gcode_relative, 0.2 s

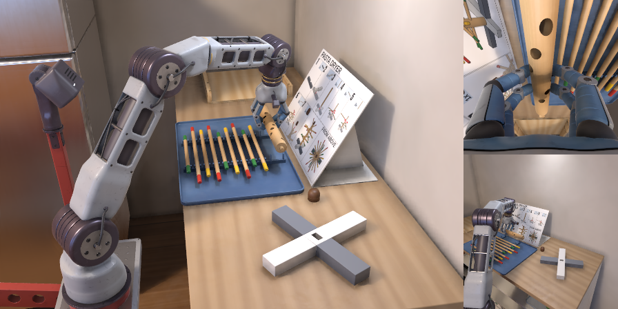R 842 384 89, 0 22 -97, -100 0 0, 26, tips 18 -20 146, 18 22 146, -18 22 146, -18 -21 146. Camera 568 -958 722, 10 87 -48, 99 -13 -4

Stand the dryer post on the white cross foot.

G91 G1 X0.4 Y-9.9 Z11.7 A-0.4 B-1.7 C0.3 S10.7
